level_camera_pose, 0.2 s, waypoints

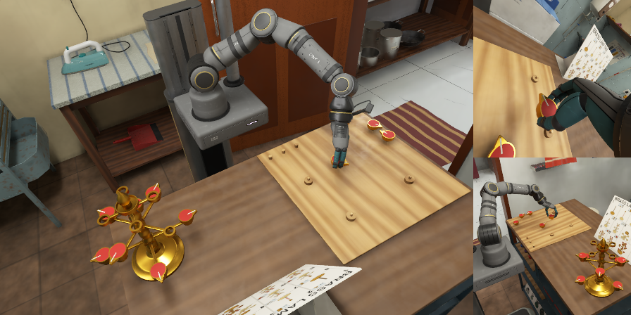R 226 714 659, 0 100 0, -29 0 -96, 36, tips 12 15 105, 17 63 105, 3 64 106. Base. Camera 830, -9 71 70, 99 12 0
R556679415500600500471500404036t500500500i500500500m500500500 B500500500

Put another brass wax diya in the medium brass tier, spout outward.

R543674402500600500476500403021t501514498i500491499m500494499
